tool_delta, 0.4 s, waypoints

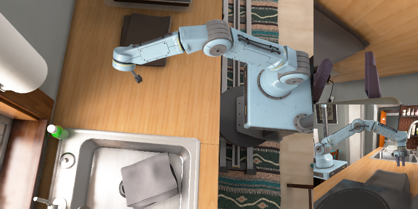R -147 1071 486, -15 94 32, -59 17 -79, 55. Base. Camera 2057, 0 96 27, 100 0 0

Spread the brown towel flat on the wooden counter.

R473503544501499500500 B500500500
